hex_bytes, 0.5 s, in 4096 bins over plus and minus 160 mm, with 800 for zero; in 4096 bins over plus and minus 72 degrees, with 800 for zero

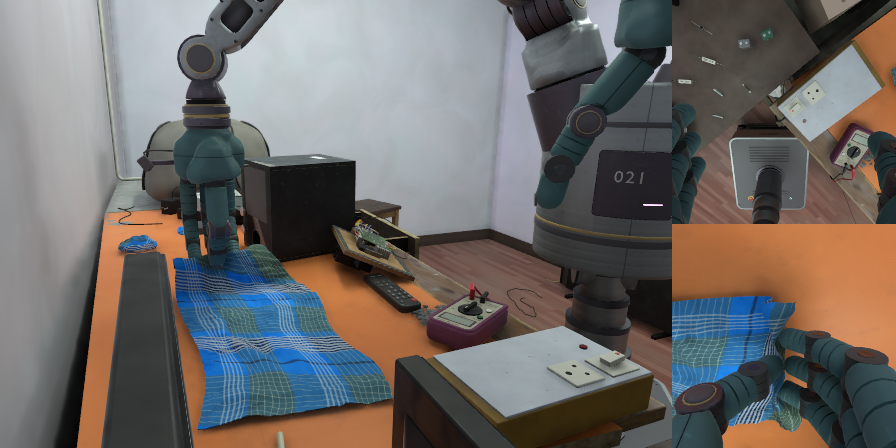R -231 276 870, 0 100 -1, -39 1 92, 0, tips 0 -15 233, 37 7 234, 0 13 236, -37 4 234. L 354 89 488, 0 100 0, -94 0 33, 202, tips 0 120 232, 37 -117 234, 0 -117 234, -37 -117 234. Camera 1117, 0 25 97, 100 0 0

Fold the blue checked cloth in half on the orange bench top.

8097D87DE800800800FF48008107F48008008008008008008008008008007FF800800800800000800800800800800800800800800800800800
